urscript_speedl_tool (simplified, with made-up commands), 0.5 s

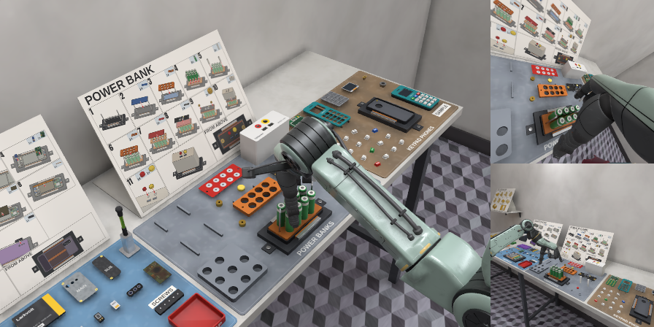R 69 718 770, 5 100 4, -5 -4 100, 78, tips 19 -10 148, 19 123 149, 8 52 89, -13 49 79. Base. Camera 1665, -2 64 77, 100 3 0

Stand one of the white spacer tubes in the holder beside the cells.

speedl(in_tool([-0.012, 0.024, -0.004, 0.01, 0.00, -0.11]), a=5)
rq_move(101)
set_thumb([0.000, 0.022, 0.002])
set_index([0.000, -0.015, 0.002])
set_middle([0.000, 0.000, 0.000])
set_ring([0.000, 0.000, 0.000])
set_base([0.000, 0.000, 0.000])
